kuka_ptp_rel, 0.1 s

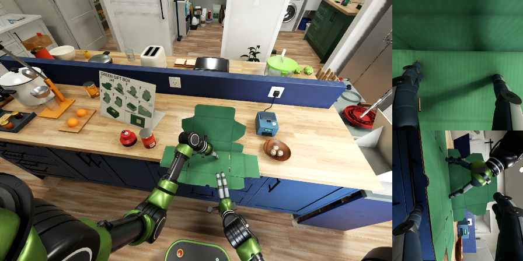R joints -37 -33 117 -22 -40 30, 420 -55 961, 95 31 -4, 4 1 100, 126, tips 0 -75 145, 12 74 147, -12 74 147. L joints -15 13 92 35 -82 97, 583 31 928, 29 1 -96, -6 -100 -3, 126, tips 0 76 145, 12 -74 147, -12 -74 146. Torso joints 709. Base. Head 8 50. Camera 105 11 1711, 64 9 -77, 14 -99 0

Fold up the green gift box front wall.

R: PTP_REL {A1 0.05, A2 -0.04, A3 -0.03, A4 -0.03, A5 0.25, A6 -0.06}
